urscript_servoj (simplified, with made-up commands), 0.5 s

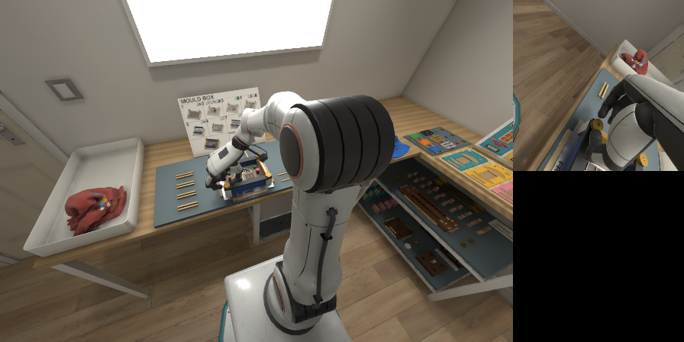R joints 5 7 116 18 80 -140, 484 94 85, 2 0 -100, -5 100 0, 14, tips 24 42 155, 25 92 156, 9 62 105, -14 57 94, -30 56 85. Torso joints 403. Base. Camera 16 130 669, 64 -23 -74, -34 -94 0
servoj([0.0855, 0.1254, 2.0269, 0.3106, 1.3879, -2.4512])
rq_move(229)
set_thumb([0.024, 0.042, 0.155])
set_index([0.025, 0.092, 0.156])
set_middle([0.009, 0.062, 0.105])
set_ring([-0.014, 0.057, 0.094])
set_little([-0.030, 0.056, 0.085])
set_torso([0.403])
set_base([0.000, 0.000, 0.0000])

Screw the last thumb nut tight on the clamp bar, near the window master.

servoj([0.0222, 0.2809, 1.8321, 0.0313, 1.7091, -2.8287])
rq_move(233)
set_thumb([0.024, 0.042, 0.154])
set_index([0.025, 0.090, 0.156])
set_ring([-0.014, 0.057, 0.093])
set_little([-0.030, 0.056, 0.084])
